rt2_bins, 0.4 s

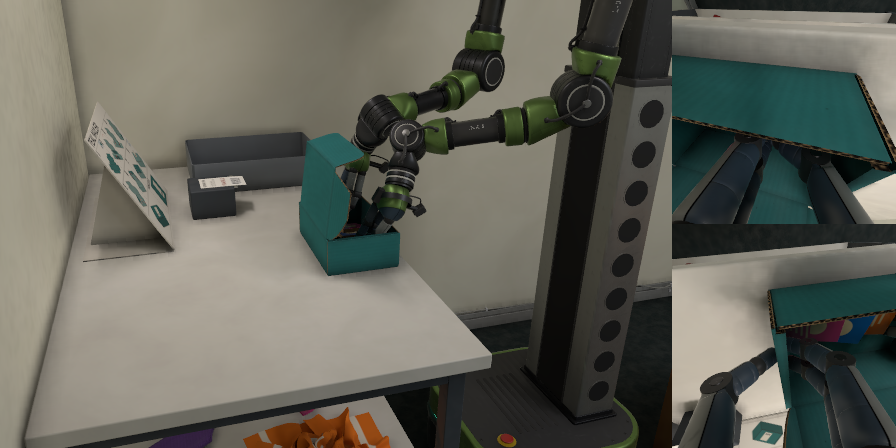R 524 -101 861, 34 12 -93, -2 99 12, 3, tips 0 -13 144, 12 7 146, -12 7 146. L 528 82 837, 41 -22 -89, 8 98 -20, 0, tips 0 -16 141, 12 -18 157, -12 -19 157. Base. Camera 932 1227 1375, -26 -89 -38, -96 28 0

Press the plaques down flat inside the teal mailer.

0 128 128 128 128 128 128 255 128 128 128 128 128 128 128 128 128 135 128 129 128 128 128 255 128 128 128 128 128 128 128 128 128 128 128 128
